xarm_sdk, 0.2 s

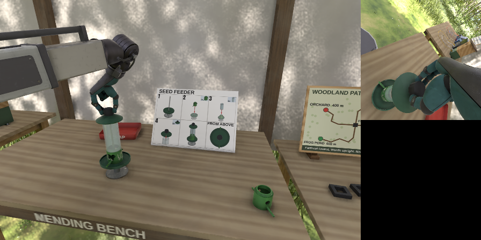R 490 -363 271, 11 -13 -99, 23 97 -10, 28, tips 18 23 122, 25 66 122, 6 66 122, -8 29 65, -17 31 56. Base. Camera -261 -473 507, 91 -20 -36, -21 -98 -1
arm.set_servo_cartesian([489.8, -363.4, 271.2, -174.1, 7.9, 167.5])
arm.set_gripper_position(259)
arm.move_thumb(17.8, 22.7, 121.8)
arm.move_index(24.8, 66.4, 122.5)
arm.move_middle(6.4, 65.6, 121.6)
arm.move_ring(-7.7, 28.5, 64.6)
arm.move_little(-17.0, 31.1, 56.5)
base.move(0.0, 0.0, 0.0)

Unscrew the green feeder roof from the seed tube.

arm.set_servo_cartesian([491.4, -362.9, 271.1, -174.1, 8.0, 159.7])
arm.move_thumb(16.7, 22.8, 121.8)
arm.move_index(24.7, 67.2, 122.5)
arm.move_middle(6.4, 66.6, 121.6)
arm.move_ring(-8.2, 29.4, 64.3)
arm.move_little(-16.5, 31.1, 57.1)
